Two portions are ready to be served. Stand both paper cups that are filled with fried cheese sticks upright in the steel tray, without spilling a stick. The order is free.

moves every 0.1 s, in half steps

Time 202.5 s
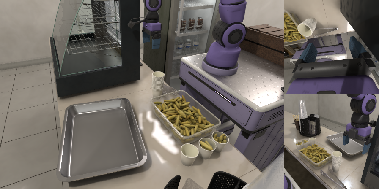C535 R510578473501600500458500591094e580450479

R502498500500500500472
R507500491
R513504474
R522508453
R529512434
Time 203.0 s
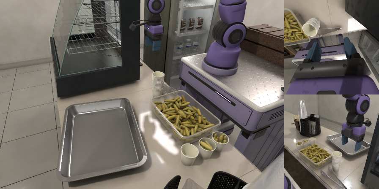C535 R512579468501600500458500591066e580450477

R536514419
R538516410
R540518408
R540518406
R540518406
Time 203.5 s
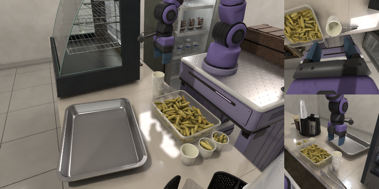C535 R523585441501600501458500591066e579451470

R540518404
R540518406
R542518404
R540518406
R540518406
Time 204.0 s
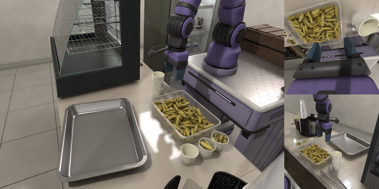C535 R533591415500600501458499591066e575454458

R540518404
R542518406498500500500
R542518406
R540518406
R540520404
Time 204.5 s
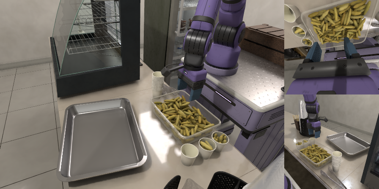C535 R544596388500600500458500591066e574459441

R540520406
R538520408
R538524408
R537534414
R534542421
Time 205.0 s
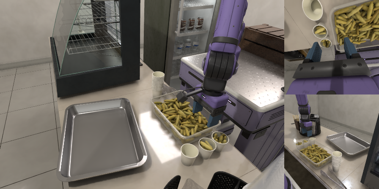C535 R554604363500600500458500591066e575468423

R528546436
R519546457
R511540476
R507532489
R504518497
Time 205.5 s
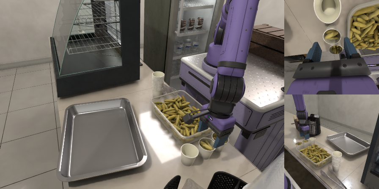C535 R557615354500600500458500591066e574478410

hold
R500498502
R500498502
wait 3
R503496504
hold
hold
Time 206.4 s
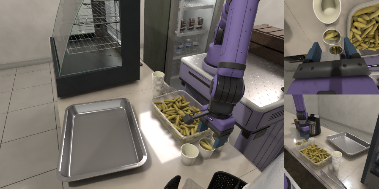C535 R557616355500600500458500591066e574478409

R500500500
R500510500
R500520500
R500528502
R500530502
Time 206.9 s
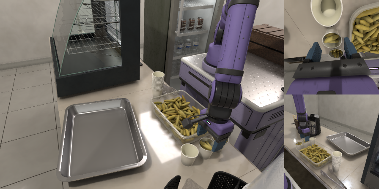C535 R557621354500600500458500591066e573481407

R500528502
R500524502
R500518502
R502514500
R502508502
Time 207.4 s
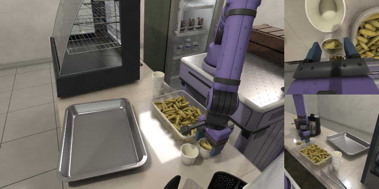C535 R557627354500600500458500591066e572485403

hold
R500498502
R500498500500500500497
R502498502500500500496
hold
